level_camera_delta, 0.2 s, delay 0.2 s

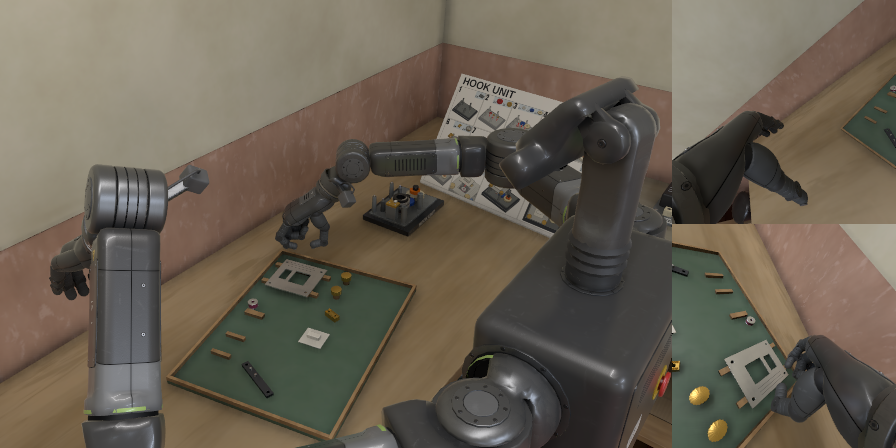R -76 773 1080, 1 100 0, -100 1 -6, 14, tips 17 27 107, 17 67 108, 6 44 74, -10 41 66, -22 39 59. L -285 520 617, 0 100 0, 78 0 -63, 96, tips 15 12 123, 21 -106 124, 4 -106 125, -13 -107 122, -28 -104 102. Base. Camera 845, -1 55 84, 100 1 0

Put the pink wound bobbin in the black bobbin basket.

R428508425500482501501t500500500i500500500m500500500r500500500l500500500 L500500500 B500500500
